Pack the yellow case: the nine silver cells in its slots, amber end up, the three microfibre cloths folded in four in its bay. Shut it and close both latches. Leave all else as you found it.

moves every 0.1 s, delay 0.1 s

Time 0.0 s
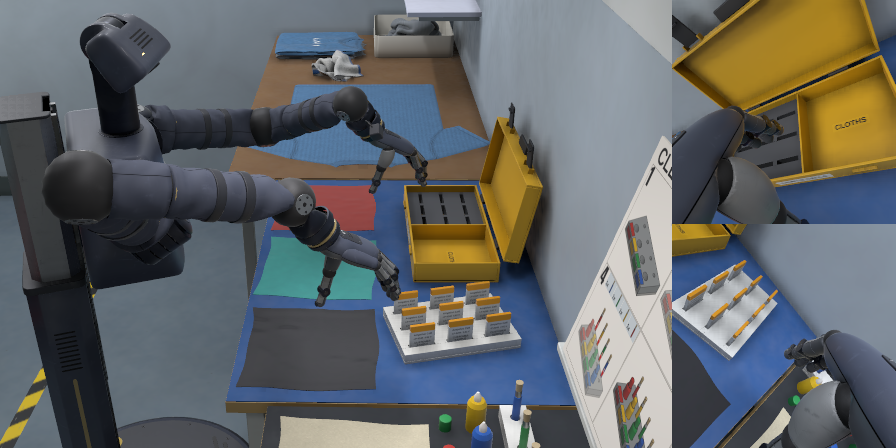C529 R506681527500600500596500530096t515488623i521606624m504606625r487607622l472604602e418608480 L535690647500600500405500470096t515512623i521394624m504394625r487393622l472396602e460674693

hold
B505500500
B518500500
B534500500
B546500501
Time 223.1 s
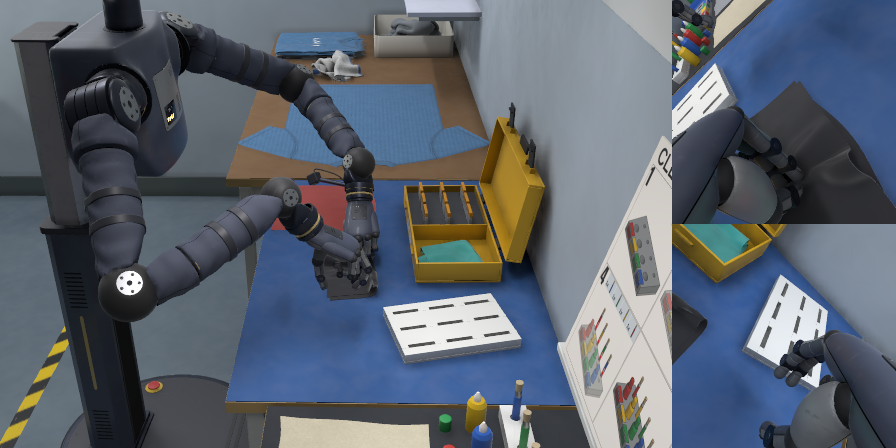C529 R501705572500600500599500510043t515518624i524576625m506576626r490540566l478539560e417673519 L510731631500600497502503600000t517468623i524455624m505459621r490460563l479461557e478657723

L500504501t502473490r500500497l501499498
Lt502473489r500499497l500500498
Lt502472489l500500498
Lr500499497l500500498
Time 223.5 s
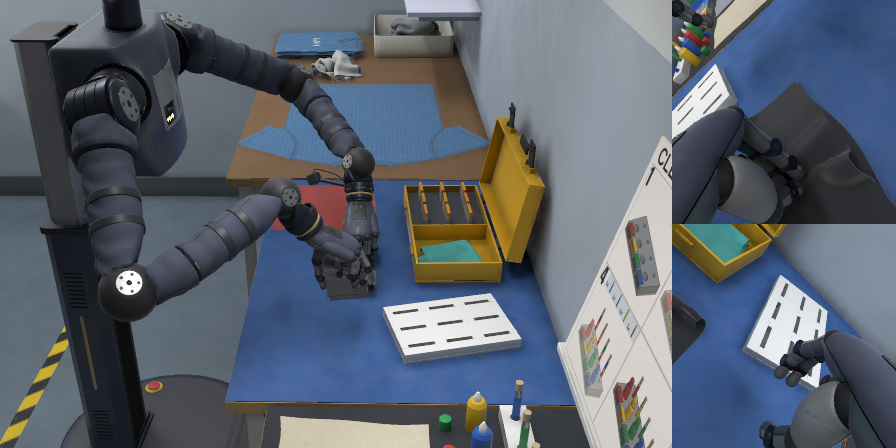C529 R501705572500600500599500510043t515518624i524576625m506576626r490540566l478539560e417673519 L510731631500600496502504600000t517466623i525454624m505460622r490459558l479460553e478657723

Ll500499498
Lr500499498
Ll500499499
Lr500499499
Lr500499499
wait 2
L501500500
hold
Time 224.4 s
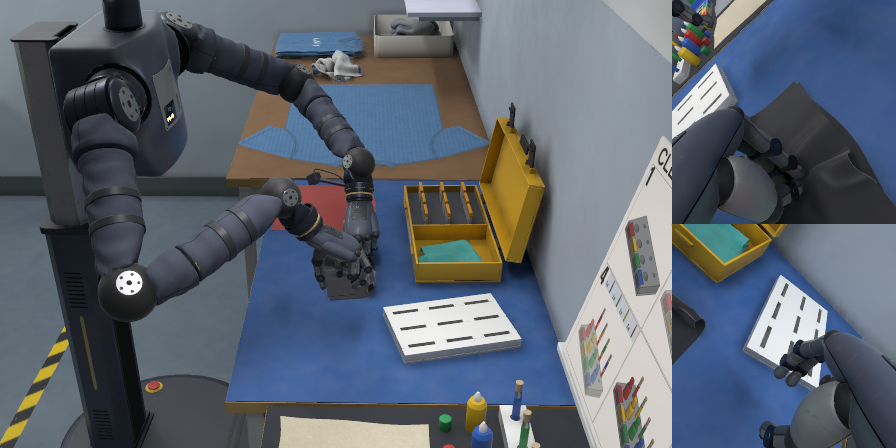C529 R501705572500600500599500510043t515518624i524576625m506576626r490540566l478539560e417673519 L510730631500600496502504600000t517466623i525454624m505460622r490457556l478458551e478657723

hold
hold
hold
L500500500
hold
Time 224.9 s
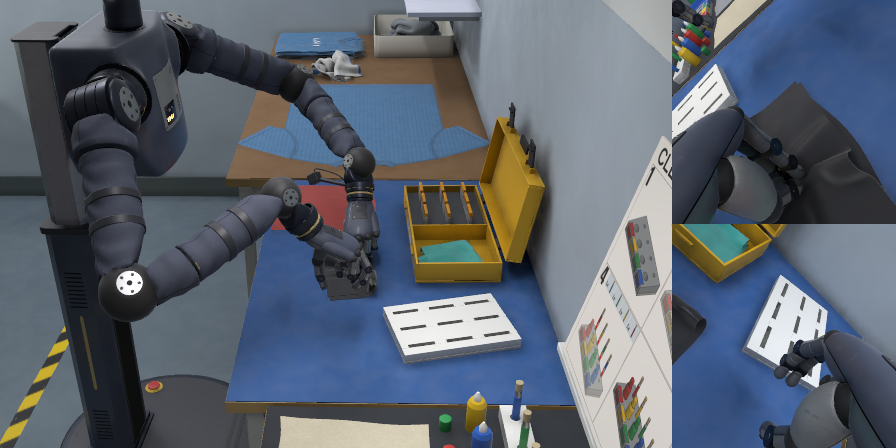C529 R501705572500600500599500510043t515518624i524576625m506576626r490540566l478539560e417673519 L510730631500600497502503600000t517465623i525453625m505461621r490457556l478458551e479657723

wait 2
L500503500
L499505501t500483493i497505497m500496500r500500502l500500501
L499504501501500500500t499502499i500488501m501480503r500503503l501501504
Lt498519502i500471502m501462505r500502506l501502507
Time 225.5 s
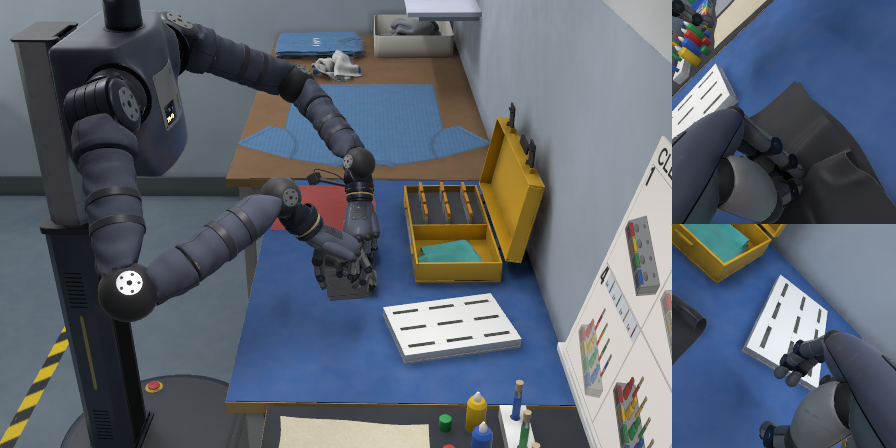C529 R501705572500600500599500510043t515518624i524576625m506576626r490540566l478539560e417673519 L510731631500600497502503600000t517464622i524449624m505452622r490459558l479459553e478657723

Lt498524502i500472501m501466504l500501504
L500503500501500500500t498523501i499475500m500477501r500500503
Lt499520500i497478497m500486499r500500502l500500502
L500504501501500501500t499518500i497483497m500491500r500500502l500500502
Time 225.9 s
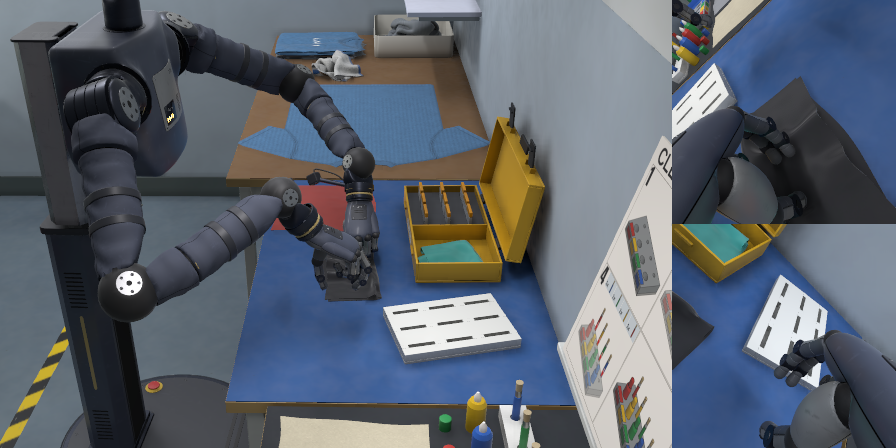C529 R501705572500600500600500510043t515518624i524576625m506576626r490540566l478539560e416673519 L510731631501600498502502600045t515481623i523421624m506421625r490460563l478460557e479657722

Lt499515500i499493499m500498500r500500502
L500504503501500500500i501504502m500502501r500500502l500500501
Lt500493500l501501501
Lt501478498i501511501m500507499r500500499l501501499
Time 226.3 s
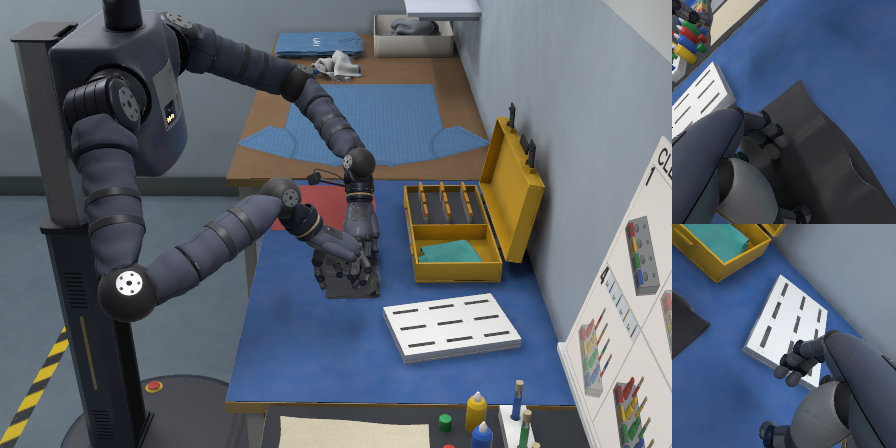C529 R501705572500600500600500510043t515518624i524576625m506576626r490540566l478539560e416673519 L510731631500600499502501600058t515490623i523417625m506419625r490460565l478460559e479657722

L500504502501500501500t503466494i500514499m500512497r500500497l501500497
Lt503467493i499514499m500513497
Lt502483496i499512499m500509499r500500497l501500497
Lt500499501i500508499r500500497l500500498
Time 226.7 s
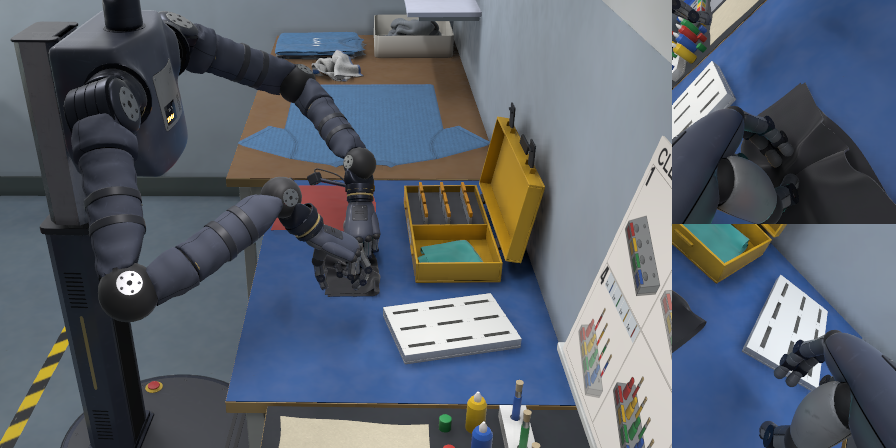C529 R501705572500600500599500510043t515518624i524576625m506576626r490540566l478539560e417673519 L510731631500600499502501600011t517456618i523428624m506432622r490460562l479460556e479657721

Lt499507504i500504500m500501502l500500498
Lt498508504r500500497l500500498
Lt499507503m500499501l500499498
Lt499505502i501501501r499499498
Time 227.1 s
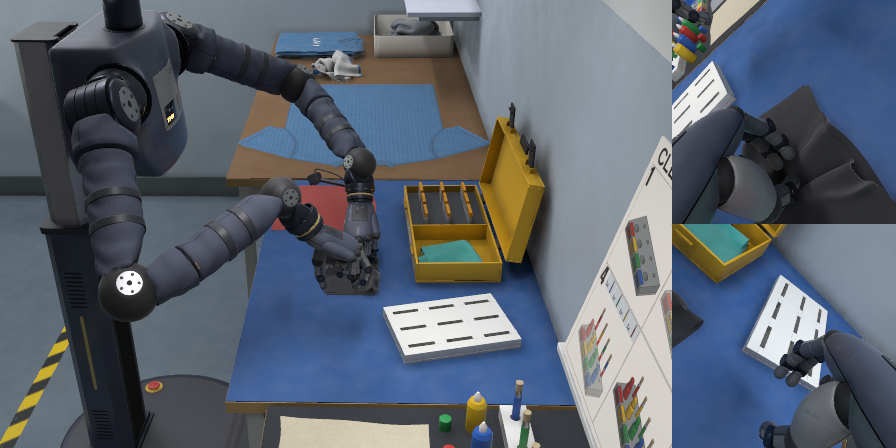C529 R501705572500600500599500510043t515518624i524576625m506576626r490540566l478539560e417673519 L510731631500600499502501600017t516464622i523430625m506433624r491460558l479460553e479657722

Lt499504502m500499501r499498500
Lt500504501r500499502l500500501
Lt500503501r500500503l500501502
L499504502502501500500r500500503l501501503
L499505502r500500503l501501503
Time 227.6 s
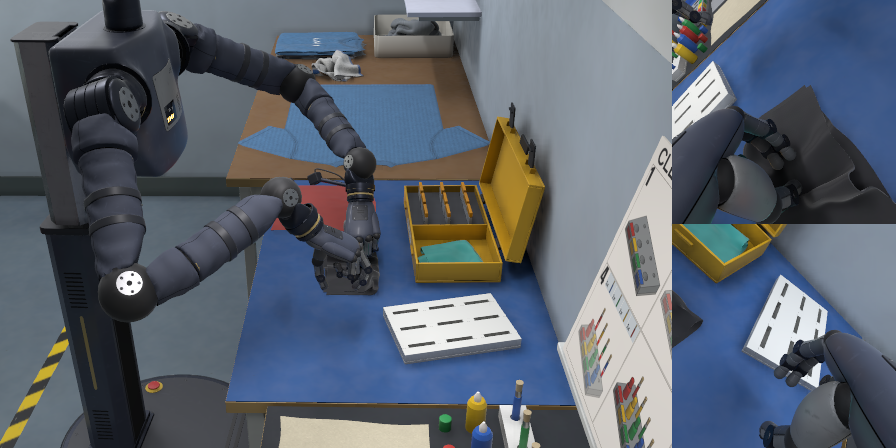C529 R501705572500600500599500510043t515518624i524576625m506576626r490540566l478539560e417673519 L510730631500600499502501600019t516466623i524431625m506432625r490459560l478460554e479657721

L499506502t499503501
Lr500501502l500500502
hold
Lr500500502
Lr500500501l500500501
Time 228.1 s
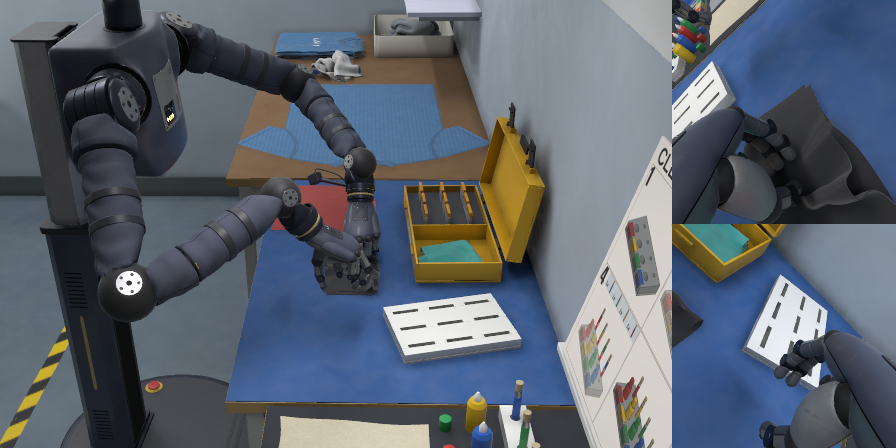C529 R501705572500600500599500510043t515518624i524576625m506576626r490540566l478539560e417673519 L510730631500600499502501600020t516466624i524431625m506432625r490460564l478461558e479657721

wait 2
Lt499500500i500502500m500501500
Lt500491497i499506498m500505498r500500499l500500499
Lt502480492i499512497m500510496r500500497l501500497
Lt503475489i498515496m499513495
Lr500500497
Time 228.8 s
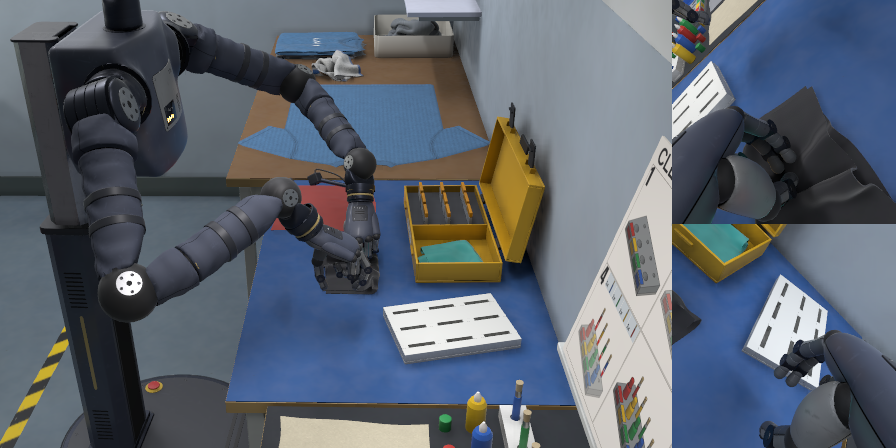C529 R501705572500600500599500510043t515518624i524576625m506576626r490540566l478539560e417673519 L510731631500600500503500600000t517450617i523439623m506442621r490460562l479461556e479657721

L499505502t501490496i499509498m500506499r500500497l500499498
Lm500504499l500499498
L499506502t501491496i499510497m500505499r500499497l500499498
Lt501489495i499511497m500505498l500499498
